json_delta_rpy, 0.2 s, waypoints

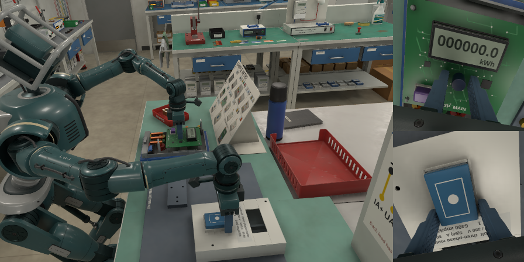R 578 -441 67, 0 0 -100, 10 100 0, 55. L 513 58 66, 0 0 -100, -12 -99 0, 28. Base. Camera 418 -1020 710, 13 85 -51, 98 -18 -5

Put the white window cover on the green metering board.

{"right": {"position": {"x": 0.6, "y": -0.4, "z": 0.4}, "rotation": {"roll": 0.0, "pitch": -0.2, "yaw": -0.8}, "grip": 0.41}, "left": {"position": {"x": 0.0, "y": -0.2, "z": 0.9}, "rotation": {"roll": -0.1, "pitch": -0.1, "yaw": 0.9}, "grip": 0.31}}
